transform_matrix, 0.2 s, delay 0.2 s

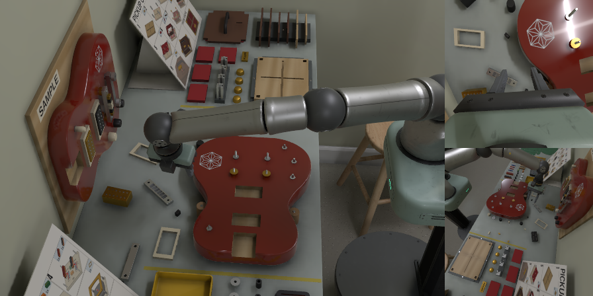R 691 146 93, -7 -33 -94, -98 21 0, 50. Base. Camera 457 1173 1207, 8 -70 -70, -100 -10 -2
matrix: -0.193 -0.979 -0.072 0.691 -0.921 0.206 -0.331 0.146 0.339 0.003 -0.941 0.093; gripper: 0.050
base: 0.000 0.000 0.000

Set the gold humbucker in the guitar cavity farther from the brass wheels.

matrix: 0.437 -0.867 0.242 0.764 -0.758 -0.499 -0.420 0.160 0.485 0.000 -0.875 0.084
